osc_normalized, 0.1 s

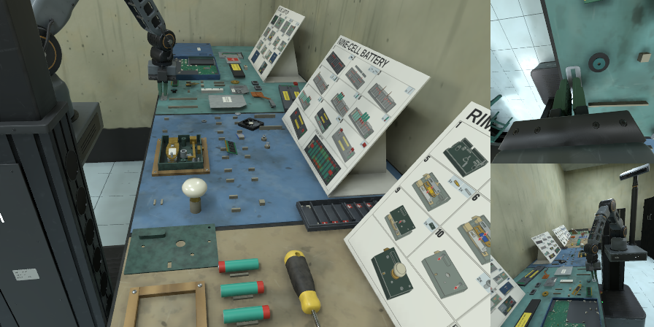R 436 -262 822, 9 7 -99, 5 -100 -6, 7. Base. Camera -770 -372 1225, 85 -15 -51, -15 -99 4

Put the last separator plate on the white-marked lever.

[0.017, 0.010, 0.000, 0.032, -0.033, -0.012, 1.00, 0.000, 0.000, 0.000]
